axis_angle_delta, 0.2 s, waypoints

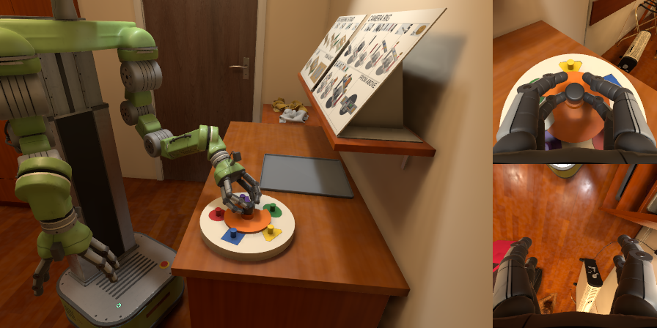R 415 -323 26, 0 0 -100, 70 71 0, 126, tips 18 -74 147, 18 74 147, -18 74 147, -18 -74 147. L 629 61 80, 79 -28 -54, -34 -94 0, 21, tips 18 18 146, 18 -19 147, -18 -19 146, -18 20 146. Base. Camera 946 -510 551, -44 77 -46, 86 51 3

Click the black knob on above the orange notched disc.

right position: 0.1 0.0 0.0; rotation: -0.12 0.99 0.02 0.1
left position: -0.1 0.0 -1.1; rotation: 0.25 0.96 -0.08 1.3; gripper: 2.1; thumb: 0.0 0.1 0.0; index: 0.0 0.0 0.0; middle: 0.0 3.0 -1.3; ring: 0.0 -3.1 -1.3
base: 0.0 0.0 0.0
